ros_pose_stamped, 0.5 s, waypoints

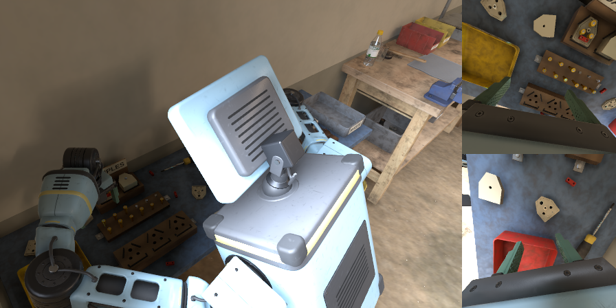R 447 -173 110, 0 -1 -100, 97 25 0, 64. L 556 228 159, -1 0 -100, 0 -100 0, 110. Base. Camera -72 498 973, 40 -61 -68, -79 -61 7
right_pose: {position: {x: 0.4474, y: -0.1730, z: 0.1096}, orientation: {x: 0.611, y: 0.791, z: -0.003, w: 0.001}}
right_gripper: {position: 0.0645}
left_pose: {position: {x: 0.5560, y: 0.2277, z: 0.1590}, orientation: {x: 1.000, y: 0.001, z: -0.003, w: 0.001}}
left_gripper: {position: 0.1100}
base: {forward: 0.0000, left: 0.0000, turn_left: 0.000}

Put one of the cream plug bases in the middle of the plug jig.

right_pose: {position: {x: 0.4714, y: -0.1273, z: 0.0436}, orientation: {x: 0.412, y: 0.911, z: 0.002, w: 0.000}}
left_pose: {position: {x: 0.6169, y: 0.2683, z: 0.0979}, orientation: {x: 1.000, y: 0.001, z: 0.000, w: 0.001}}
